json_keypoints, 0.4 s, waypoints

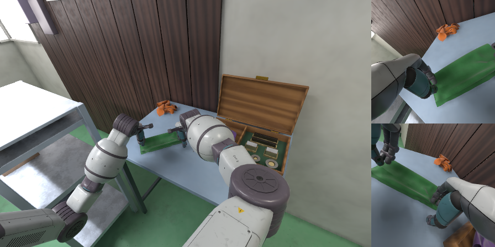R 863 125 877, -2 1 -100, 68 74 0, 43, tips 21 26 153, 30 89 154, 6 89 154. L 737 313 894, 4 -1 -100, -67 -74 -2, 2, tips 22 -48 152, 30 -69 154, 6 -70 154. Base. Camera 289 -304 1554, 65 45 -61, 52 -85 -8
{"right": {"points": [865.2, 123.5, 996.6, 841.8, 102.0, 876.7, 884.2, 148.0, 876.5], "thumb": [21.4, 26.4, 153.0], "index": [30.1, 89.3, 154.3], "middle": [5.7, 89.3, 154.2]}, "left": {"points": [732.6, 314.1, 1013.6, 729.6, 305.3, 893.5, 744.1, 321.2, 893.9], "thumb": [21.6, -47.7, 152.3], "index": [29.6, -69.2, 153.8], "middle": [5.7, -70.1, 154.2]}, "base": [0.0, 0.0, 0.000]}

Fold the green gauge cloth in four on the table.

{"right": {"points": [865.2, 123.5, 996.5, 841.8, 101.9, 876.6, 884.3, 148.1, 876.4], "thumb": [21.2, 25.7, 153.6], "index": [30.1, 89.4, 154.3], "middle": [5.6, 90.0, 154.5]}, "left": {"points": [733.7, 313.6, 1008.7, 727.7, 303.5, 888.5, 745.5, 323.1, 888.9], "thumb": [21.5, -44.6, 153.3], "index": [29.7, -71.5, 154.3], "middle": [5.8, -71.4, 154.5]}, "base": [0.0, -0.1, 0.000]}
